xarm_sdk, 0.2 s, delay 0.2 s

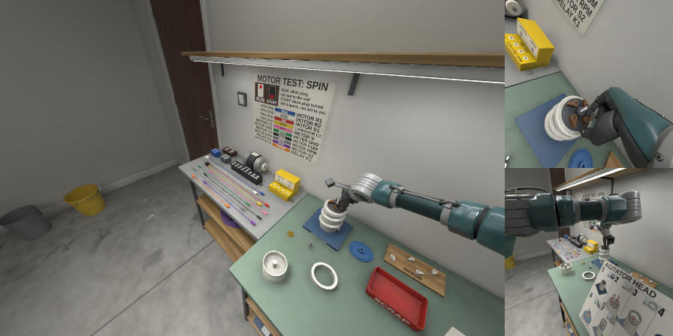R 626 -380 171, 0 -1 -100, 92 -39 1, 11, tips 15 28 124, 15 65 125, 6 44 74, -10 40 66, -22 39 60. Base. Head 0 35. Camera 142 -6 708, 82 0 -58, 0 -100 0
arm.set_servo_cartesian([626.2, -379.9, 170.9, 179.6, 0.5, 67.3])
arm.set_gripper_position(98)
arm.move_thumb(14.9, 28.3, 124.2)
arm.move_index(15.0, 64.8, 125.1)
arm.move_middle(6.3, 43.9, 74.2)
arm.move_ring(-9.9, 40.1, 66.1)
arm.move_little(-21.5, 39.1, 59.7)
base.move(0.0, 0.0, 0.0)
head.move(0.1, 35.0)

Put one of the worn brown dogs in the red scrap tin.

arm.set_servo_cartesian([626.4, -379.8, 171.0, 179.6, 0.5, 67.3])
arm.set_gripper_position(17)
arm.move_thumb(15.0, 35.5, 124.2)
arm.move_index(16.3, 58.3, 125.3)
arm.move_middle(5.7, 43.8, 74.2)
arm.move_ring(-9.3, 40.1, 65.8)
arm.move_little(-21.1, 39.3, 60.3)
